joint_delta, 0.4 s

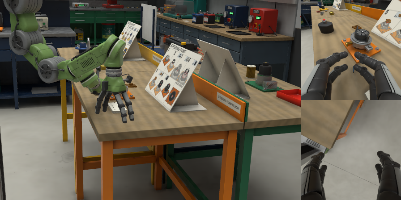R joints 46 2 41 76 105 165 118, 384 -508 106, 1 0 -100, 52 -86 1, 126, tips 18 -74 147, 18 74 147, -18 74 147, -18 -74 147. L joints -56 6 31 49 66 143 -40, 445 13 56, 44 76 -47, 87 -50 0, 15, tips 18 16 147, 18 -15 146, -18 -15 146, -18 15 146. Torso joints 804. Base. Camera 76 -1945 589, 29 92 -28, 96 -29 2

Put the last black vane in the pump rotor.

Ri500500500m500500500 L502514485494511488515500t500500500i500501500m500500500r500500500 B500500500
